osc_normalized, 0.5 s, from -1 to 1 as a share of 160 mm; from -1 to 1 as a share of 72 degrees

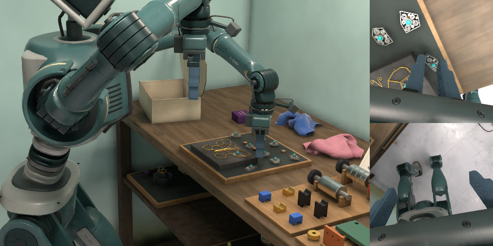R 322 -141 1171, 0 0 -100, 0 -100 0, 110. L 504 163 890, -1 0 -100, -15 -99 0, 19. Base. Camera 354 -1452 1567, -4 94 -35, 100 4 1

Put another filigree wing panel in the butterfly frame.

[0.000, 0.000, 0.000, 0.000, 0.000, 0.000, -1.00, -0.038, -0.012, 0.012, 0.000, 0.000, -0.042, 0.65, 0.000, 0.000, 0.000]
